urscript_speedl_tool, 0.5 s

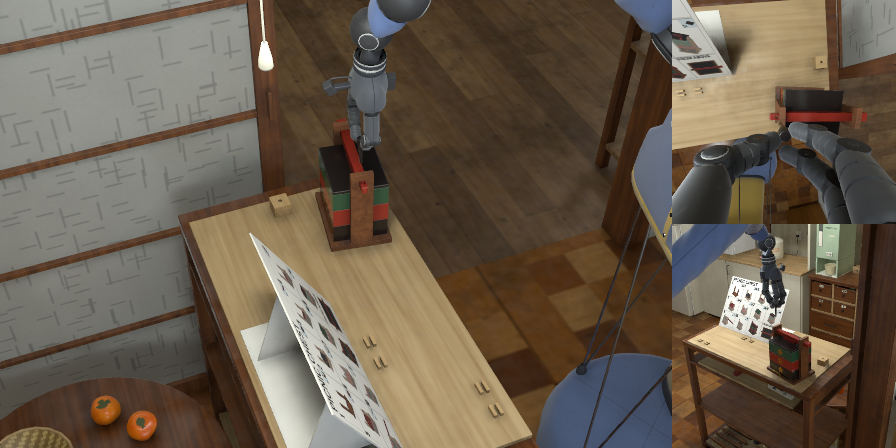R 44 1153 1419, -3 99 11, -17 -12 98, 2, tips 0 -15 176, 15 15 178, -15 5 175. Base. Camera 1478, -1 70 71, 100 1 0

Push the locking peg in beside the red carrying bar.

speedl(in_tool([-0.011, -0.018, 0.085, 0.00, 0.00, -0.06]), a=5)
rq_move(255)
set_thumb([0.000, 0.000, 0.000])
set_index([0.000, 0.000, 0.000])
set_middle([0.000, 0.000, 0.000])
set_base([0.000, 0.000, 0.000])
